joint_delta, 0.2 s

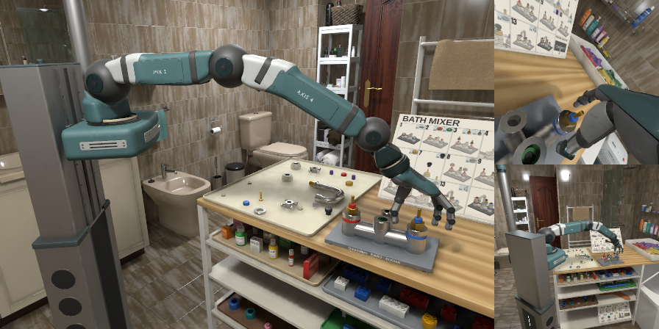R joints 20 79 43 22 0, 793 -254 975, 0 0 -100, 94 -34 0, 83, tips 15 4 125, 24 91 126, 6 114 124. Torso joints 823. Base. Camera 358 -923 1359, 6 95 -31, 100 -8 -4

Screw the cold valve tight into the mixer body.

R498513473513502490t500499500i500499500m501480501
